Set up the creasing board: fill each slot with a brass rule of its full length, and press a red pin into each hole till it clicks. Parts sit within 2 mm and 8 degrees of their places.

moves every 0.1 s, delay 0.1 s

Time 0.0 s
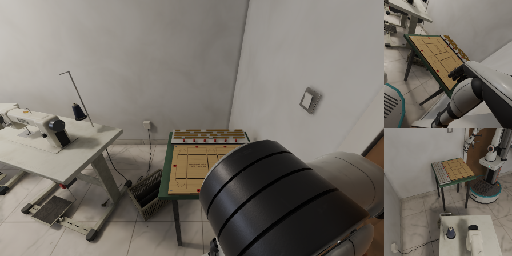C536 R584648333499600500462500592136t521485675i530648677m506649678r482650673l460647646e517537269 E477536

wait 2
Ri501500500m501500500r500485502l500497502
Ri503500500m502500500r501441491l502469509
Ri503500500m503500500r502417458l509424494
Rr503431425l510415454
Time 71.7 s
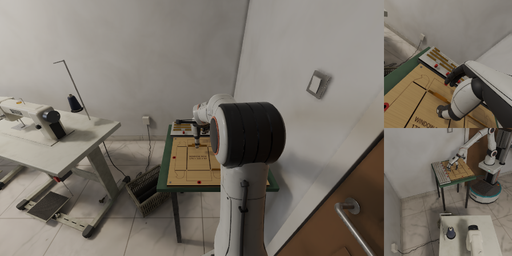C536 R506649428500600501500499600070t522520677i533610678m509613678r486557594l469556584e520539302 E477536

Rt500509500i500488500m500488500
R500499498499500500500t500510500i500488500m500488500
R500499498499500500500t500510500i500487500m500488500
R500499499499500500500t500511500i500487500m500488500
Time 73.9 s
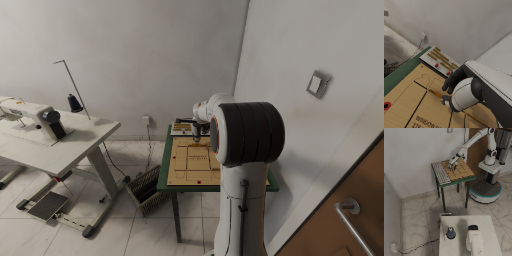C536 R506649428499600498500502600012t521550676i533582678m509583678r486557594l470556585e521539302 E477536

hold
R501500499
R501501499
R500501499
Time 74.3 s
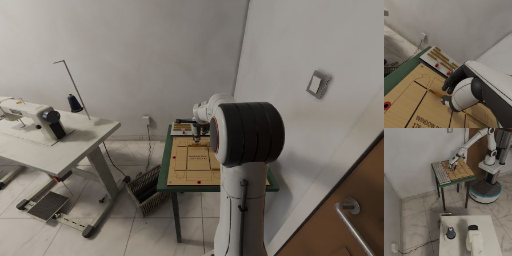C536 R506650428499600498500502600012t521550676i533582678m509583678r486557594l470556585e521539303 E477536

R500501499
hold
hold
R500500499
hold
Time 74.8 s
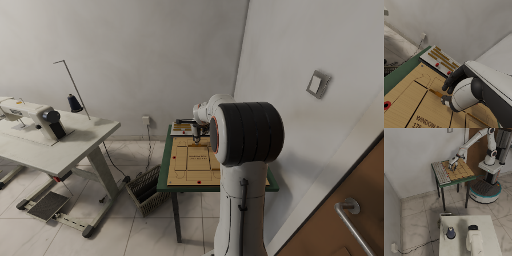C536 R506650428499600498500502600012t521550676i533582678m509583678r486557594l470556585e520539303 E477536

hold
hold
R501503499
R501507499
R500509499
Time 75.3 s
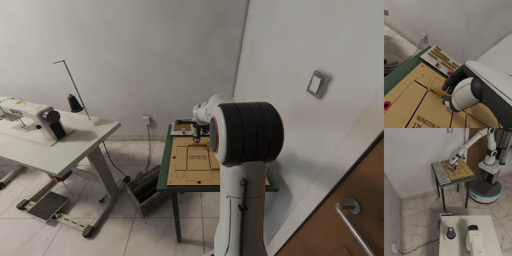C536 R506652428499600498500502600012t521550676i533582678m509583678r486557594l470556585e520540304 E477536

R500507499
R500505499
R500503499
hold
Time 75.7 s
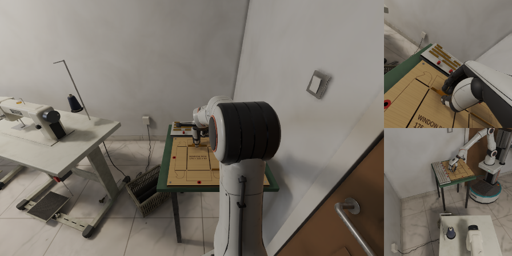C536 R506655428499600498500502600012t521550676i533582678m509583678r486557594l470556585e520540305 E477536

hold
hold
Rt500505500i500495500m500496500
hold
Rt500505500i500495500m500496500
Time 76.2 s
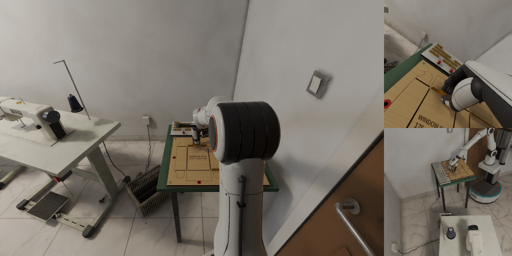C536 R506655428499600498500502600005t521553677i534579678m509580678r486557594l470556585e520540305 E477536

Rt500504500i500495500m500496500
Rt500504500i500495500m500496500
Rt500502500m500495500
Rt500504498m500499499r500500499l501500499
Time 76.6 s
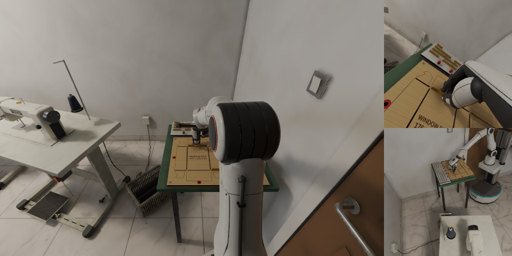C536 R506655428499600498500502600000t521555677i534575679m509577678r486557594l470556585e520540305 E477536

Rt501512496i498495498m500497498r500500496l501500497
Rt502519493i498492496m499494496l501500496
Rt502519493m499493496r500500496l501501496
Ri498491496m499492496r500500496l501501496
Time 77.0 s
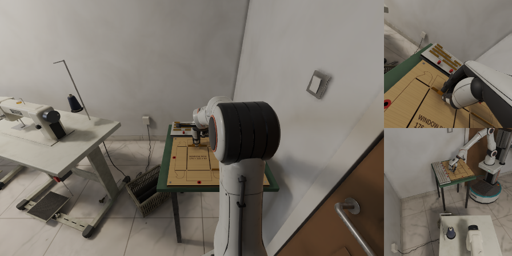C536 R506655428499600498500502600000t521557676i534575678m509576677r486557590l470556581e520540305 E477536

Rr500500496
R501496500t502517494r500501496l500501497
R501490500r500501496l500501497
R500485499
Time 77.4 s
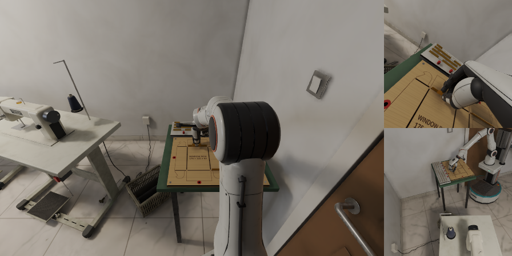C536 R506654428499600498500502600000t521557676i534575678m509576677r486557586l470557577e520540305 E477536

R500484499r500501496l500501497
R497488499
R492494499500500499500
R482498499500500498500r499502498l500501498
